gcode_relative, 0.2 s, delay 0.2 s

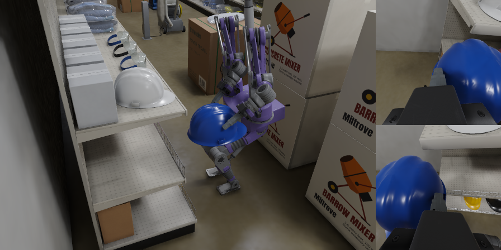R 297 283 783, 70 15 -70, 5 -98 -17, 0. L 318 479 783, 76 -10 -64, 1 -98 17, 0. Camera 920 1479 1559, -32 -77 -56, -93 37 2

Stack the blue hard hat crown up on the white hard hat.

T1 G91 G1 X0.5 Y0.3 Z16.7 A-0.1 B-0.1 C-0.1 S0.0
T2 G91 G1 X0.2 Y-0.6 Z17.1 A0.0 B0.0 C0.0 S0.4
